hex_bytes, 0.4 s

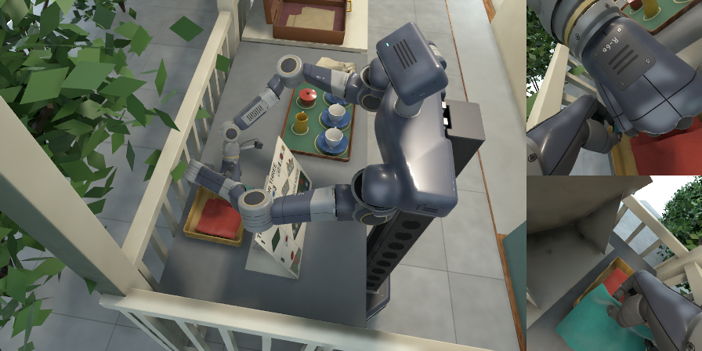R -102 1178 757, 2 100 3, -3 3 -100, 0, tips 15 40 123, 16 55 125, 7 45 63, -10 43 56, -22 42 51. L -207 1178 776, -4 99 -10, -5 -10 -99, 0, tips 16 -39 123, 17 -54 124, 7 -45 62, -10 -43 56, -22 -42 51. Base. Camera 1270, 0 82 57, 100 0 0

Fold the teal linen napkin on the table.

7BB950865800800800FEE8008008008008008008008008008008008008008008007D393F892800800800FE6800800800800800800800800800800800800800800800800800800
